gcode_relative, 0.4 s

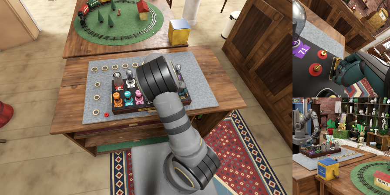R 440 -92 90, 3 -3 -100, -36 -93 1, 19, tips 12 22 104, 17 52 105, 4 53 105. Base. Head -9 56. Camera 10 149 726, 55 -8 -83, -15 -99 0

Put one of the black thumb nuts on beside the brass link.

G91 G1 X-2.0 Y1.2 Z0.8 A0.3 B0.1 C-23.7 S4.0
